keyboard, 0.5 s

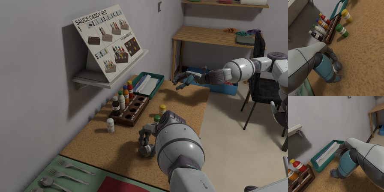R 213 672 1202, -84 53 -13, -16 -1 99, 58, tips 21 19 153, 30 97 155, 6 97 154. L 24 745 722, -23 97 -11, 44 1 -90, 58, tips 22 -19 153, 29 -97 154, 6 -98 154. Base. Camera 768, 0 53 85, 100 0 0

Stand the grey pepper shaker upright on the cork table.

L> x10 thumb 0 -5 0 index 0 5 0 middle 0 6 0
